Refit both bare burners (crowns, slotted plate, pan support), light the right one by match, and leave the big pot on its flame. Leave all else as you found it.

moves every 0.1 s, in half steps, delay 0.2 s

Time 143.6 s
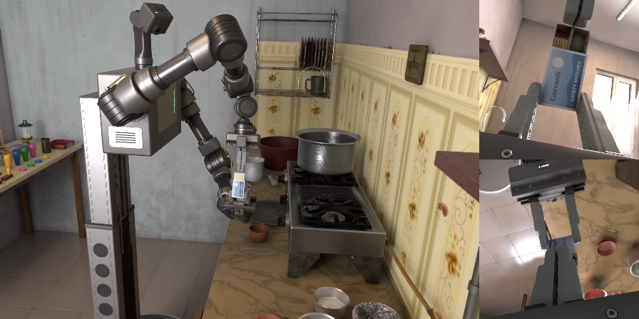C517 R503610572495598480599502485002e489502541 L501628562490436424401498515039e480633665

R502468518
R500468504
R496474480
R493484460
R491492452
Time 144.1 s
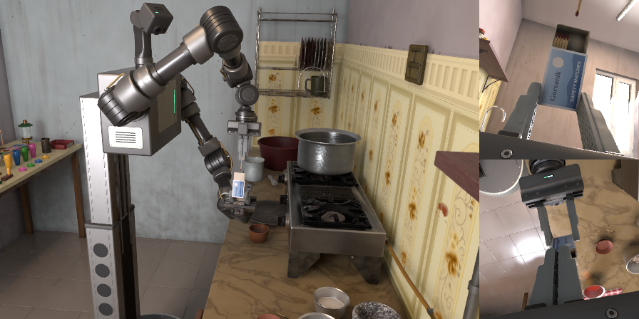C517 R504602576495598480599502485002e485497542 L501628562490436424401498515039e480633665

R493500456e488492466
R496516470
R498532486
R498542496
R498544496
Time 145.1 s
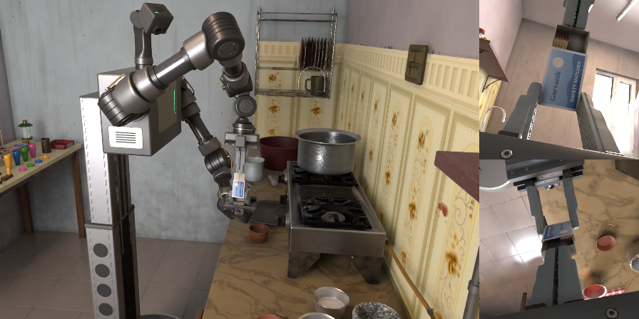C517 R502613565495598480599502485002e489505534 L501628562490436424401498515039e480633665

R498516498
hold
R500500500
R502490500500500504500
R508484502502502508500
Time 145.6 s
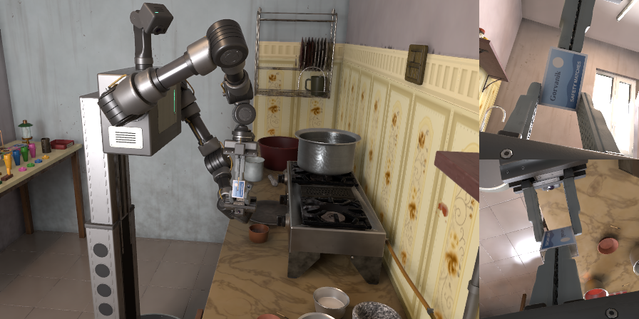C517 R502617564495598480599502485002e491507534 L501628562490436424401498515039e480633665

R518488500502504518500
R528498498504506528500
R534504498504508536500e526544508
R534506498504508536500e528548516
R532508504504506532500e528550526
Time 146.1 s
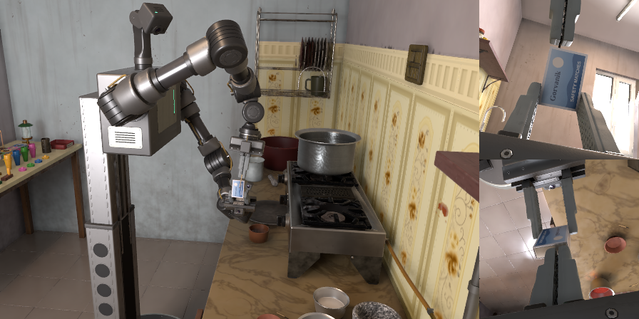C517 R506615564480596483597517482002e493511534 L501628562490436424401498515039e480633665

R524510508504506524500e526548530
R510512518502504514500e520538528
R500514522
R492510518
R488506508500500500500
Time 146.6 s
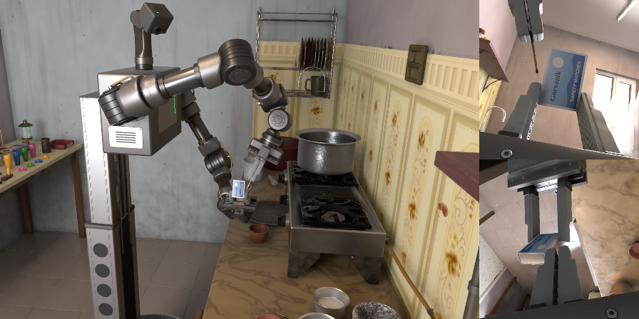C517 R512617566458590488590539479002e499521540 L501628562490436424401498515039e480633665

R490502502
R496500500
hold
hold
hold
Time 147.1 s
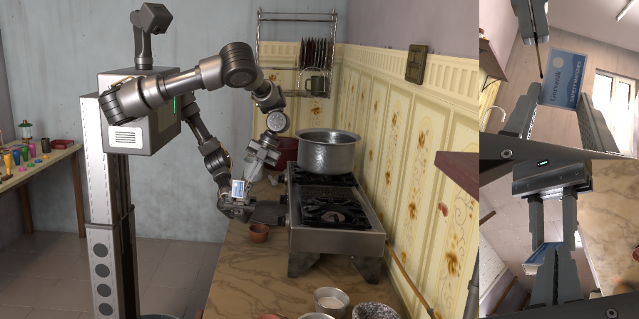C517 R510619568459590487590538479002e499522540 L501628562489436424401498515039e480633665

Le498502510
hold
Le492508516
hold
R498490502 L500510500e486510508
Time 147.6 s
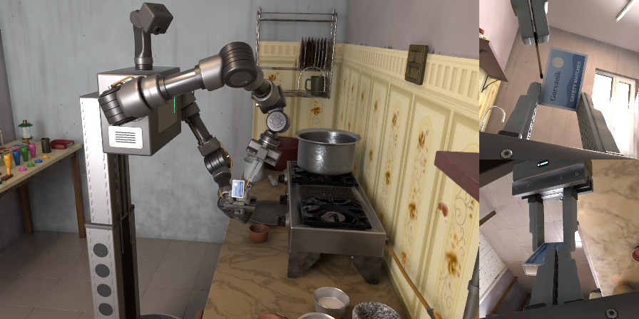C517 R510619568459590487590538479002e499522540 L501628562489436424401498515039e479634667

R496448512 L498550490e470512470
R492408520 L496590482e455508423
R490410520 L494588482
R494444512 L492554486
R498476504 L498524492
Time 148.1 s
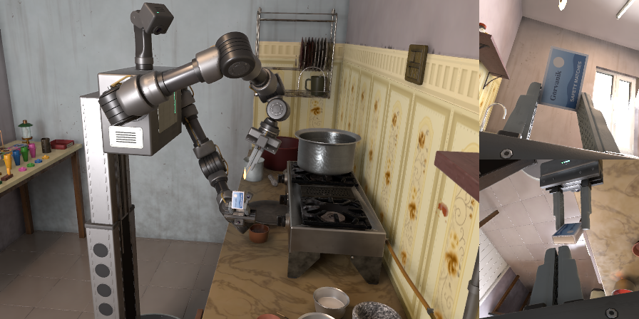C517 R509605571459590487590538479002e495512542 L500642559489436424401498515039e471636656

L502510498
R502500502
hold
hold
hold
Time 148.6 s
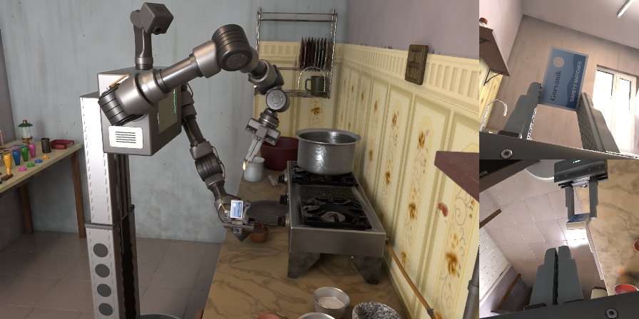C517 R509602572458590487590539478002e494510543 L500645559490436424401498515039e470635651

R502500500 L500498500502500500500
R510504498504502498500 L504490504510496502500
R520510494510504494500 L504478508518494506500
R532516492516508488500 L504468514526490508500
R540520489520510484500 L502460514532488510500
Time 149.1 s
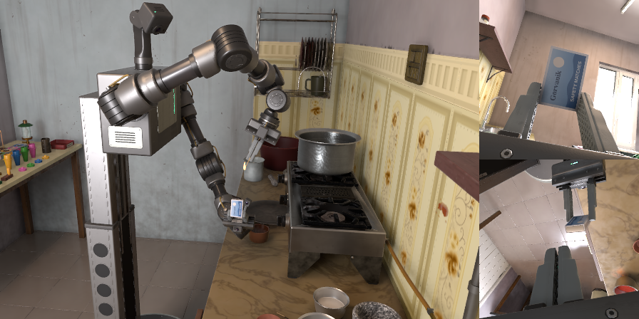C517 R511602571460591491590538478002e494511540 L500643559492441420401496513039e472637661

R546522485522510484500 L502460514534488512500
R546522483522510484500 L502464514536488512500
R548522485522510484500 L502476514536488510500e529478578
R546522487522510482500 L502486516536488510500e521480564
R548522487524510482500 L502500516536488510500e517482550
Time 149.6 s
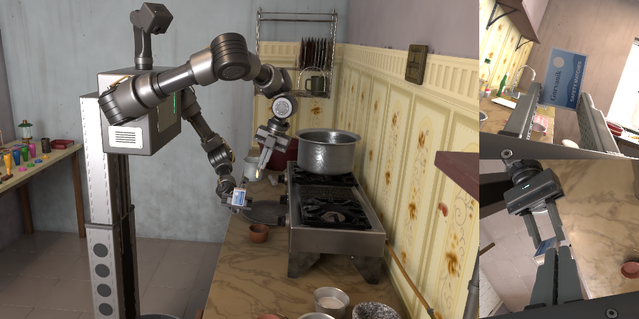C517 R522608568472595511593529477002e493517524 L501634562506468406401485499039e483632687

R546520485524510482500 L504512514536486510500e516480536
R548520483522510484500 L502530510536486512500
R548520485522510484500 L504542508536488512500
R548520487524510484500 L502554508536488512500
R546520487524510482500 L504558510534488510500
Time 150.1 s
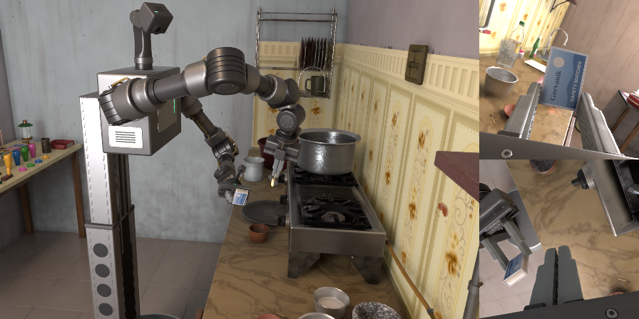C517 R534613564488594531594520473002e491526510 L502639566519500402404478482039e486628696

R546520485522512482500 L502562510536488510500
R546518485522512484500 L502562510536488512500
R548518485522510484500 L500562510536486512500
R548518485522510484500 L502562512536486510500
R548518485524510482500 L502562514536488510500
